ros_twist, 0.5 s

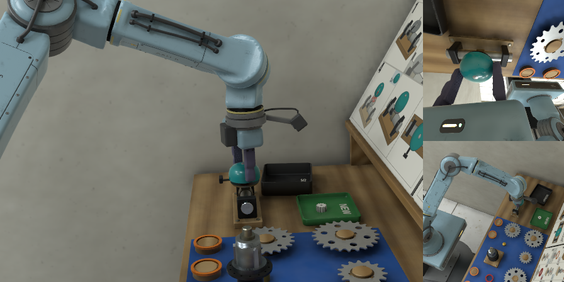R 474 353 84, 0 1 -100, 28 -96 -1, 56. Camera 440 -597 440, -3 96 -29, 100 0 -8

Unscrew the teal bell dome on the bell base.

twist: {linear: {x: 0.034, y: 0.036, z: -0.002}, angular: {x: 0.00, y: 0.00, z: 1.79}}
gripper: {position: 0.047}
